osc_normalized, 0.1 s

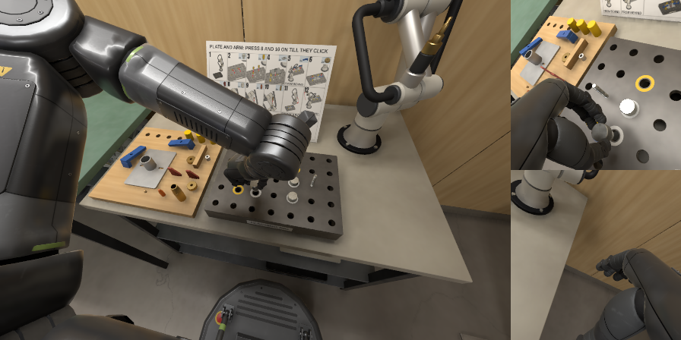R 348 -422 241, 0 0 -100, 99 -17 0, 96, tips 15 -12 123, 21 106 124, 4 106 125, -13 107 122, -28 104 102. L 397 82 104, 1 -12 -99, -50 -86 10, 18, tips 15 -30 124, 23 -62 125, 7 -63 125, -10 -42 56, -22 -41 51. Base. Head 12 44. Camera 153 14 494, 58 15 -80, 20 -98 -4

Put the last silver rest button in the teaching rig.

[0.000, 0.000, 0.000, 0.000, 0.000, 0.000, -1.00, 0.000, 0.000, 0.000, 0.000, 0.000, 0.000, 0.000, 0.000, 0.000, 0.000, 0.000, 0.000, 0.000, 0.000, 0.000, -0.001, 0.000, -0.008, 0.000, 0.000, 0.000, 0.94, 0.000, 0.000, 0.000, 0.000, 0.000, 0.000, 0.000, 0.000, 0.000, 0.000, 0.000, 0.000, 0.000, 0.000, 0.000, 0.000, 0.000, 0.000, 0.000, 0.000]
